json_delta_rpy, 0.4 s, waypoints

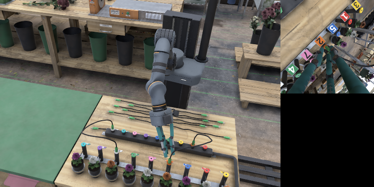R 708 168 948, 43 39 -81, -29 91 29, 26. Base. Camera 1415 286 1861, -73 -27 -63, -36 93 2

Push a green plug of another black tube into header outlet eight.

{"arm": {"position": {"x": -61.7, "y": -68.0, "z": 86.4}, "rotation": {"roll": -7.3, "pitch": 3.1, "yaw": 3.7}}}
